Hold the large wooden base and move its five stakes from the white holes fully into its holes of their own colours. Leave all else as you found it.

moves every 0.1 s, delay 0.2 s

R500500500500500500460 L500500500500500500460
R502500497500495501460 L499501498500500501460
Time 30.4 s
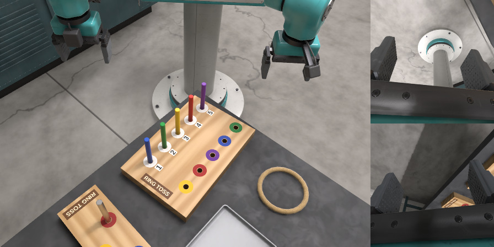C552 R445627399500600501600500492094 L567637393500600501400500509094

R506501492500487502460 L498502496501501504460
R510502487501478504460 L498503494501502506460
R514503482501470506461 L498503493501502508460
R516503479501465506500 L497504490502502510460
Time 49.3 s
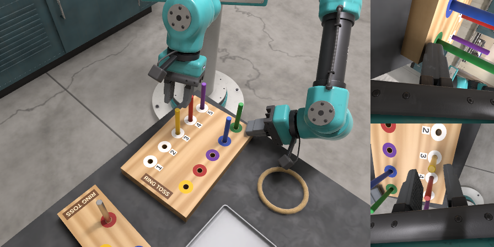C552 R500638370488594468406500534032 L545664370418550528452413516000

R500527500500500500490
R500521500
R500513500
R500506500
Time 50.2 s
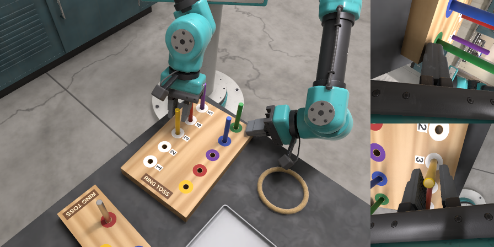C552 R500650371488594468406500534022 L545664370418550528453413516000

hold
R500499499
R500494499
R500487500
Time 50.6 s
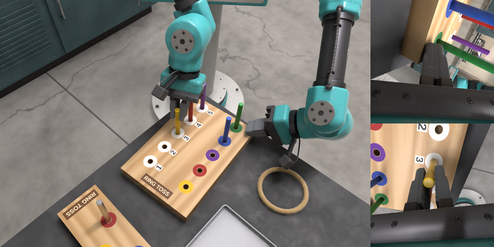C552 R500650371488594468406500534011 L545664370418550528453413516000

R500479500
R500474498
R502474486
R505480473
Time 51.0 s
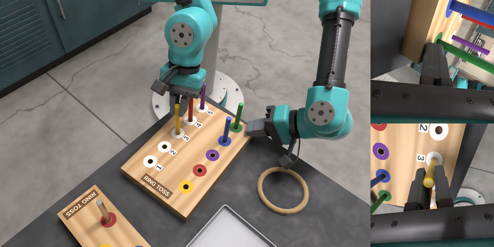C552 R500643370488594468406500534011 L545664370418550528453413516000

R506489461
R506497455
R507501455
R506501457
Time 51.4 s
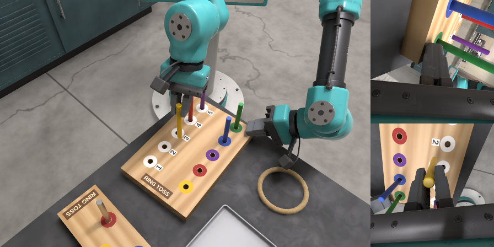C552 R502636357488594468406500534011 L545664370418550528452413516000

R505503462
R504505469
R504506473
R503510481
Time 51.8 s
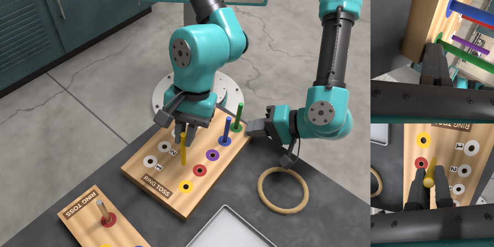C552 R504637340488594468406500534011 L545664370418550528452413516000

R502514489
R500510494
hold
hold
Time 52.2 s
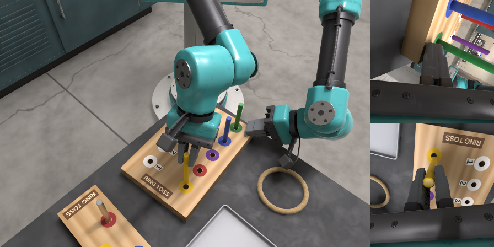C552 R505642332488594468406500534011 L545664370418550528452413516000

R500500500
hold
R500502500
R500504499
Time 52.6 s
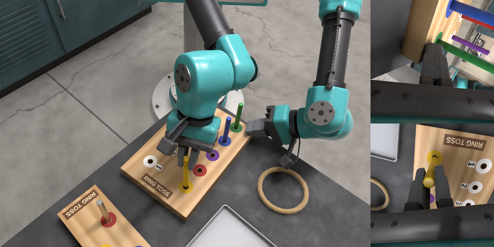C552 R505642332488594468406500534011 L545664370418550528452413516000

R500506499
R500507499
R500509500
R500511500
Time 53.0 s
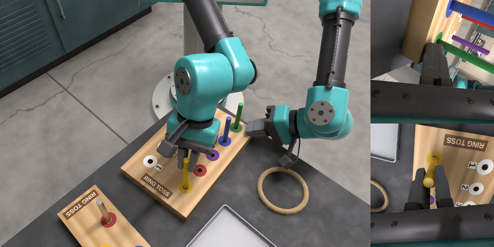C552 R505645332488594468406500534011 L545664370418550528452413516000

R500511500
R500510500
R500508500
R500507499
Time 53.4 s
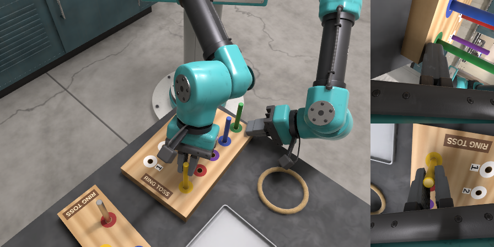C552 R505649332488594468406500534011 L545664370418550528452413516000

hold
hold
R500500500
hold
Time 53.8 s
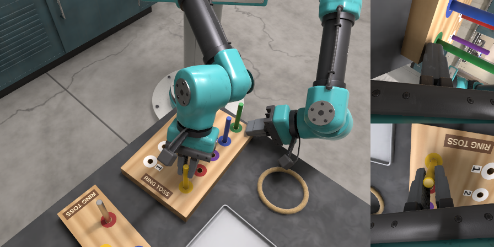C552 R505650332488594468406500534011 L545664370418550528452413516000

hold
hold
R500500499500500500510
R500500499500500500509
hold
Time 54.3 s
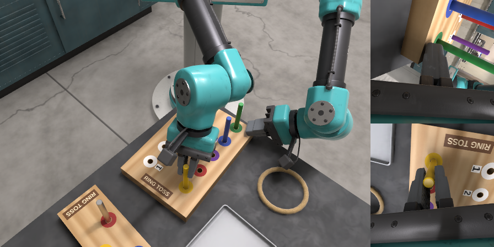C552 R505650332488594468406500534012 L545664370418550528452413516000

hold
R500501500500500500512
R500496500
R500489500
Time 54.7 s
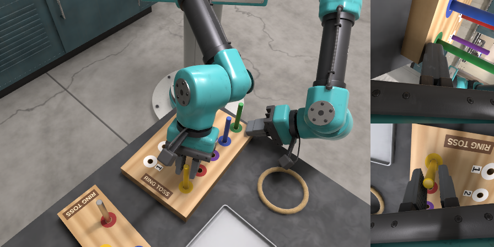C552 R505650332488594468406500534020 L545664370418550528452413516000

R501478500
R501470501
R501472507
R500482515
